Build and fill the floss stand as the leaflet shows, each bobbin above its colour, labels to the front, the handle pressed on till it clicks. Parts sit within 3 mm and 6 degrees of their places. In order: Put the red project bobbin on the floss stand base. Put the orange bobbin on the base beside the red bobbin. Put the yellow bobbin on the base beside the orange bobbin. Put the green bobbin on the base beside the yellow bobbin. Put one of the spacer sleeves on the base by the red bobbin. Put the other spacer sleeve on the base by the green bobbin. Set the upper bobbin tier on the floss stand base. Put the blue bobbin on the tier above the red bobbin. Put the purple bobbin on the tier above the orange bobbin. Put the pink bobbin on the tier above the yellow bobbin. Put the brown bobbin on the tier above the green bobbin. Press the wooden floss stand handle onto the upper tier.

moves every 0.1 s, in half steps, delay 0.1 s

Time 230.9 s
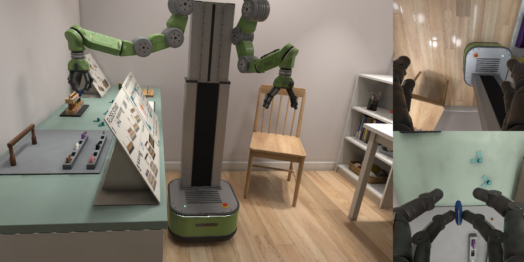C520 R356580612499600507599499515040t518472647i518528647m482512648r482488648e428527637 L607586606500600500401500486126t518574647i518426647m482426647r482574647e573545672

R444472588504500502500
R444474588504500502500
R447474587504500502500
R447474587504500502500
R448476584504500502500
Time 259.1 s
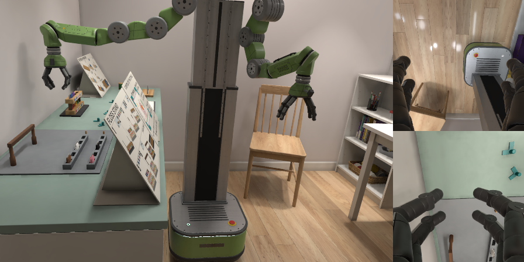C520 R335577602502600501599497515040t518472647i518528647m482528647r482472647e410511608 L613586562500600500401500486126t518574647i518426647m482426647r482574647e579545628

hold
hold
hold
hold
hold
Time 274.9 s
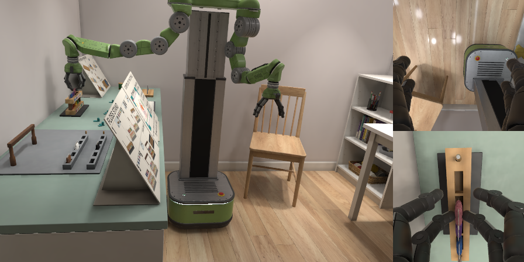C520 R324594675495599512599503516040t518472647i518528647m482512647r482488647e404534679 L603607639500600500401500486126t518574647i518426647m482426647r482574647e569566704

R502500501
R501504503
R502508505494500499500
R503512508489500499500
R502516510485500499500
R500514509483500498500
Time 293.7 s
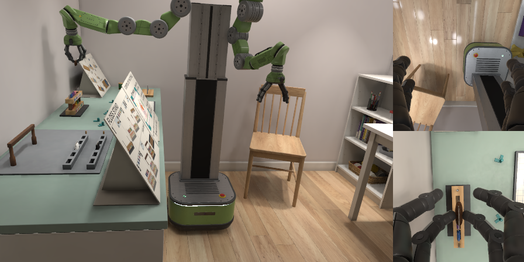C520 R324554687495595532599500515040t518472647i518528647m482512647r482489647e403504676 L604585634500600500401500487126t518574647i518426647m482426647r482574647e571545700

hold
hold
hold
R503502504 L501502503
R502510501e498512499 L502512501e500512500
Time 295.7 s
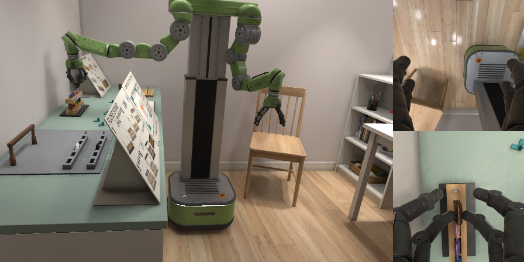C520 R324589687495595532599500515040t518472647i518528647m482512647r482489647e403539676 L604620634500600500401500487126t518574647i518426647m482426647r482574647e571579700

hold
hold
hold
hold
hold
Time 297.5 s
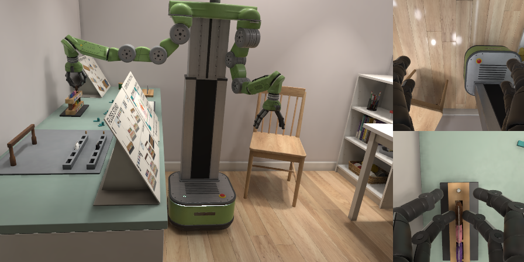C520 R323591686494594533599501516040t518472647i518528647m482512647r482489647e403540676 L604622634500600500401500487126t518574647i518426647m482426647r482574647e571581699

hold
R504500502
R503502499499500502500
R504504497
R504504497
R503504499
R503504499
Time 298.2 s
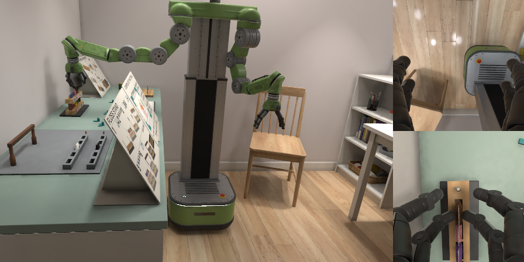C520 R323592685493594532599502516040t518472647i518528647m482512647r482489647e403542675 L604622634500600500401500487126t518574647i518426647m482426647r482574647e571581699

R503502499
hold
hold
R502500501
R501504503
R500508504496500500500
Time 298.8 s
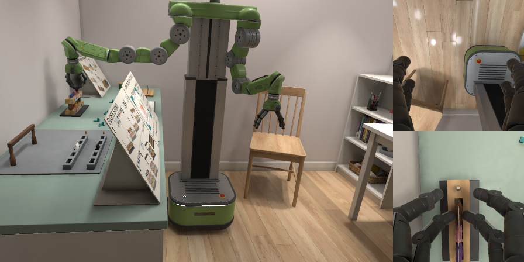C520 R323593685493594532599502516040t518472647i518528647m482512647r482488647e403542675 L604622634500600500401500487126t518574647i518426647m482426647r482574647e571581699

R501512507489500499500
R500514509483500499500
R500512509483500499500
R501506507489500499500
hold
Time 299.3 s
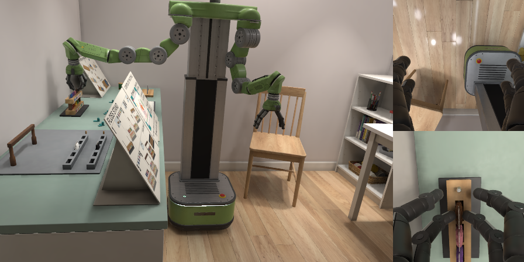C520 R322597686495597522599502515040t518472647i518528647m482512647r482488647e402543679 L604622634500600500401500487126t518574647i518426647m482426647r482574647e571581699

hold
hold
Rm500492497r500507497
Rm500499500r500501500
Rt500499500i500501500m500501500r500499500
Rt500498500i500502500m500502500r500499500
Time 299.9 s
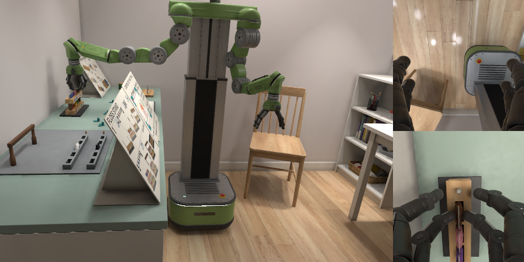C520 R322597686495598521599502515040t518472647i518528647m482513648r482487648e402543679 L604622634500600500401500487126t518574647i518426647m482426647r482574647e571581699

Rt500497500i500503500m500502499r500498499
Rt500496500i500504500m500503500r500497500
Ri500504500m500508499r500492499
Rt500499500i500501500m500512499r500488499
Rt500502500i500499500m500512499r500488499
R502496501t500504500i500497500m500504500r500496500
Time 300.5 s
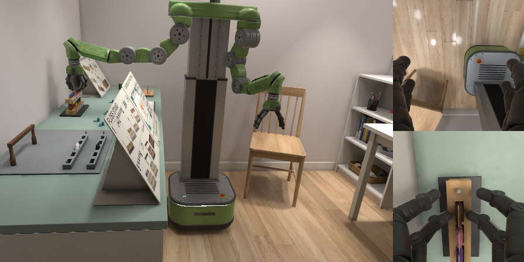C520 R322597686495598521599502515049t518468647i518532647m482522647r482478647e402543679 L604622634500600500401500487126t518574647i518426647m482426647r482574647e571581699

R502486501t500505500i500495500
R504474502t500505500i500495500r500502500
R504460502t500505500i500495500
R502448501t500502499i500498499m500497499r500502499
R502438501498500499500t500506498i500492498m500491497r500509497
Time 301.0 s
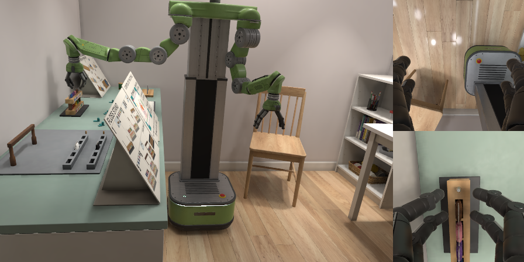C520 R323591686494598521599502515035t518475647i518526647m482524647r482476647e402539679 L604622634500600500401500487126t518574647i518426647m482426647r482574647e571581699

R502438501t500501500i500498500m500499500r500499500
R501442503m500502501r500498501
R504454502
R502464501
R502476501
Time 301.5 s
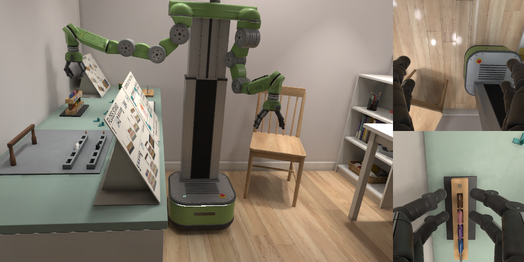C520 R323577686495598521599502515031t518476646i518524646m482523647r482477647e401531679 L604622634500600500401500487126t518574647i518426647m482426647r482574647e571581699

R502488501
hold
hold
hold
B504500500
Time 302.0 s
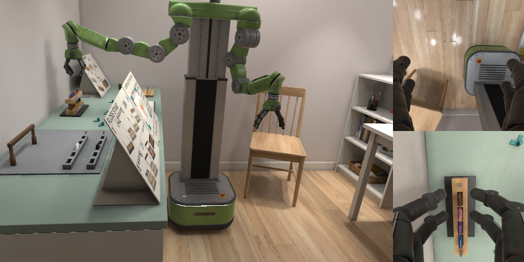C520 R322575686495598521599502515032t518476647i518524646m482524647r482477647e401530679 L604622634500600500401500487126t518574647i518426647m482426647r482574647e571581699

B509500500
B516500500
B522500500
B528500500
B533500500
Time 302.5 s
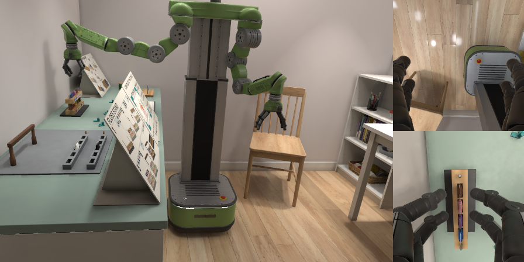C520 R324575677495598520599502515032t518476647i518524646m482524647r482477647e402530670 L606621625500600500401500487126t518574647i518426647m482426647r482574647e572581690

B538500500
B544500501
B548500501
B552500500
B556500500
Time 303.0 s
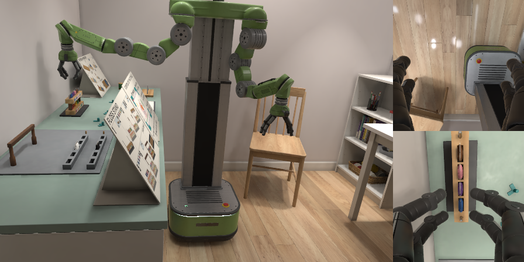C520 R327575653495598520599502516032t518476647i518524646m482524647r482477647e405530646 L609621601500600500401500487126t518574647i518426647m482426647r482574647e575581667

B560500500
B562500500
B564499500
B566499501
B567500501
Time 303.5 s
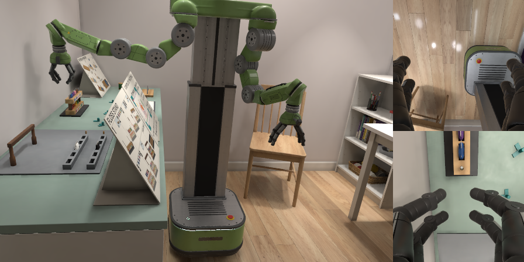C520 R331575619495598521599502516032t518476647i518524646m482524647r482477647e409530613 L613622568500600500401500487126t518574647i518426647m482426647r482574647e579581633

B567500501
R504496500 B567500500
B566500500
B565500500
B563500501
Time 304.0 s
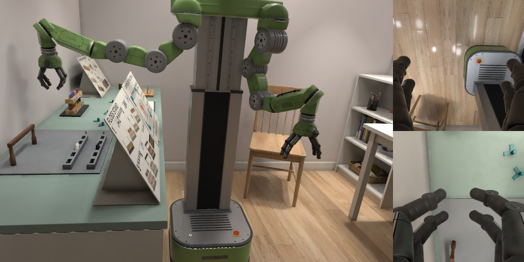C520 R336574583495598521599502516032t518476647i518524646m482524647r482477647e414530577 L618622532500600500401500487126t518574647i518426647m482426647r482574647e584581598

B561500500
B558500500
B554500500
B550500501
B545500500
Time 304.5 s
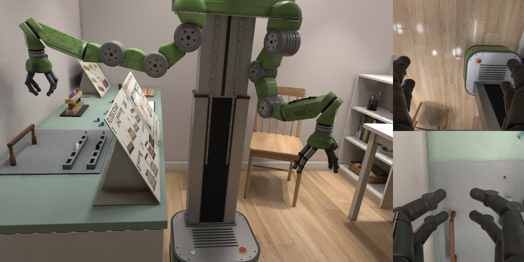C520 R340574553495598521599502516032t518476647i518524646m482524647r482477647e418530547 L622622502500600500401500486126t518574647i518426647m482426647r482574647e588581568

B540500500
B536500500
B530500501
B524500500
B518500500
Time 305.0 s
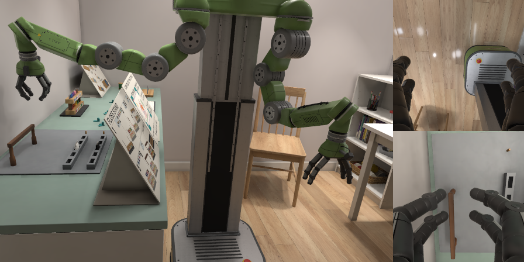C520 R342575535495598521599502516032t518476647i518524646m482524647r482477647e420530529 L624622484500600500401500486126t518574647i518426647m482426647r482574647e590581550

B512500500
B506500500
hold
hold
hold
